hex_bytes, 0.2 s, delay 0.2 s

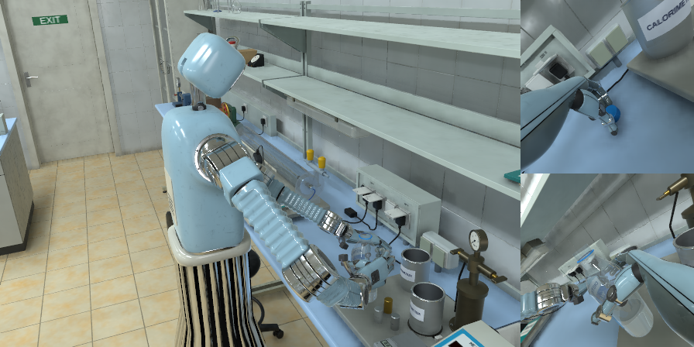R 274 791 1247, -39 28 88, 91 0 41, 108, tips 16 27 127, 25 151 128, 6 152 127, -11 152 122, -28 154 105. L 359 941 1454, 1 100 0, -97 1 -24, 53, tips 16 -54 128, 25 -124 127, 6 -125 127, -11 -125 122, -27 -128 106. Camera 927, -2 37 93, 100 5 0

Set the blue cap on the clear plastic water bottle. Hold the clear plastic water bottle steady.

80080080080080080021B8018338168007757FB7FF7687FF8007697FF80077280B801800800800800800AF47FF7647F38008988008018978008018978008008977FF
